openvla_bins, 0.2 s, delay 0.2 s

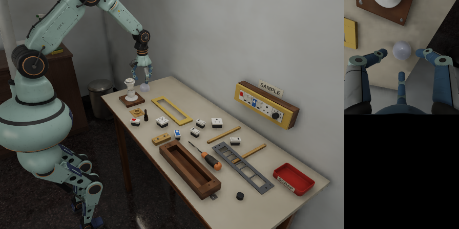R -165 -213 1460, 0 82 57, -40 -52 75, 71, tips 0 -44 147, 37 22 147, -37 22 147. Base. Camera 1529, 0 -82 -57

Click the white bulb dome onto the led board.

128 143 138 128 128 128 128 128 128 128 128 128 128 128 128 128 128 128 128
